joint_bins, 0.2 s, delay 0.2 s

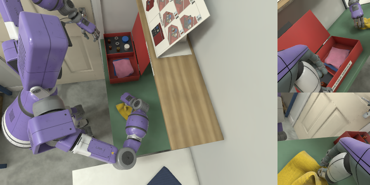R joints 90 48 -83 99 107 -59 -74, 431 -96 32, 5 8 -100, -34 94 5, 0, tips 19 47 122, 21 60 126, 5 49 123, -13 55 123. L joints 25 140 -34 126 23 24 75, 377 331 213, 4 -3 -100, -75 65 -5, 31, tips 15 -24 124, 21 -69 125, 4 -70 125, -13 -70 122. Torso joints 421. Base. Camera 259 -389 1113, 24 28 -93, 89 -43 11

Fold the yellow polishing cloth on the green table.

128 128 128 128 128 128 128 120 128 129 128 128 128 128 128 127 128 127 132 127 128 128 128 128 128 128 128 83 128 128 128 128 128 128 128 128 128 128 128 128 128 128 128 128
